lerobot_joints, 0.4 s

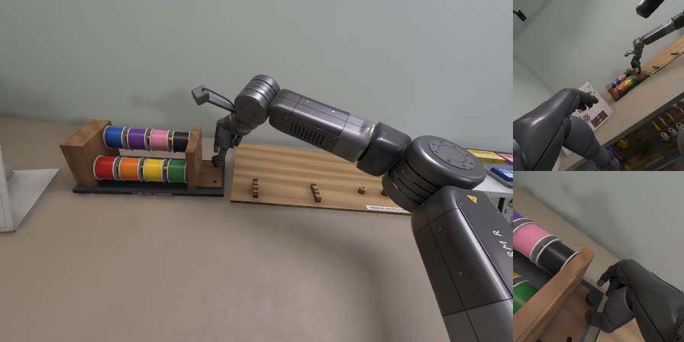R joints 120 37 -93 79 75 -64 60, 717 -171 857, 4 23 -97, 99 -16 0, 31, tips 15 15 124, 15 79 125, 7 43 74, -10 41 66, -21 39 59. L joints 150 109 -38 128 136 -97 22, 200 331 1066, 45 -21 -87, -79 37 -50, 96, tips 15 12 123, 21 -106 124, 4 -106 125, -13 -107 122, -28 -104 102. Torso joints 99. Base. Head -24 20. Camera 239 -37 1174, 71 -39 -59, -39 -91 13
{"right_j1.pos": 119.6, "right_j2.pos": 36.6, "right_j3.pos": -92.6, "right_j4.pos": 78.6, "right_j5.pos": 75.2, "right_j6.pos": -64.1, "right_j7.pos": 60.3, "right_grip.pos": 32, "right_thumb_x.pos": 14.7, "right_thumb_y.pos": 15.4, "right_thumb_z.pos": 124.0, "right_index_x.pos": 14.8, "right_index_y.pos": 79.2, "right_index_z.pos": 124.9, "right_middle_x.pos": 6.6, "right_middle_y.pos": 43.4, "right_middle_z.pos": 73.9, "right_ring_x.pos": -10.0, "right_ring_y.pos": 40.5, "right_ring_z.pos": 66.0, "right_little_x.pos": -21.2, "right_little_y.pos": 39.3, "right_little_z.pos": 59.2, "left_j1.pos": 149.9, "left_j2.pos": 108.5, "left_j3.pos": -37.8, "left_j4.pos": 128.4, "left_j5.pos": 135.9, "left_j6.pos": -96.9, "left_j7.pos": 21.6, "left_grip.pos": 100, "left_thumb_x.pos": 15.1, "left_thumb_y.pos": 12.0, "left_thumb_z.pos": 123.1, "left_index_x.pos": 21.1, "left_index_y.pos": -105.7, "left_index_z.pos": 124.2, "left_middle_x.pos": 4.0, "left_middle_y.pos": -106.2, "left_middle_z.pos": 125.3, "left_ring_x.pos": -12.5, "left_ring_y.pos": -106.9, "left_ring_z.pos": 121.5, "left_little_x.pos": -28.1, "left_little_y.pos": -104.4, "left_little_z.pos": 102.2, "t1.pos": 98.9, "forward.pos": 0.0, "left.pos": 0.0, "turn_left.pos": 0.0, "pan.pos": -24.1, "tilt.pos": 19.7}

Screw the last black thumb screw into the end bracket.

{"right_j1.pos": 122.9, "right_j2.pos": 43.9, "right_j3.pos": -92.2, "right_j4.pos": 84.0, "right_j5.pos": 76.8, "right_j6.pos": -67.8, "right_j7.pos": 58.8, "right_grip.pos": 43, "right_thumb_x.pos": 14.5, "right_thumb_y.pos": 8.3, "right_thumb_z.pos": 123.9, "right_index_x.pos": 14.9, "right_index_y.pos": 86.1, "right_index_z.pos": 124.5, "right_middle_x.pos": 6.5, "right_middle_y.pos": 43.3, "right_middle_z.pos": 74.0, "right_ring_x.pos": -10.0, "right_ring_y.pos": 40.6, "right_ring_z.pos": 66.2, "right_little_x.pos": -21.7, "right_little_y.pos": 39.4, "right_little_z.pos": 58.6, "left_j1.pos": 149.8, "left_j2.pos": 108.4, "left_j3.pos": -37.7, "left_j4.pos": 128.3, "left_j5.pos": 135.9, "left_j6.pos": -97.0, "left_j7.pos": 21.7, "left_grip.pos": 100, "left_thumb_x.pos": 15.1, "left_thumb_y.pos": 12.0, "left_thumb_z.pos": 123.1, "left_index_x.pos": 21.1, "left_index_y.pos": -105.7, "left_index_z.pos": 124.2, "left_middle_x.pos": 4.0, "left_middle_y.pos": -106.2, "left_middle_z.pos": 125.3, "left_ring_x.pos": -12.5, "left_ring_y.pos": -106.9, "left_ring_z.pos": 121.5, "left_little_x.pos": -28.1, "left_little_y.pos": -104.4, "left_little_z.pos": 102.2, "t1.pos": 98.5, "forward.pos": -0.2, "left.pos": -0.1, "turn_left.pos": 0.0, "pan.pos": -24.1, "tilt.pos": 19.7}
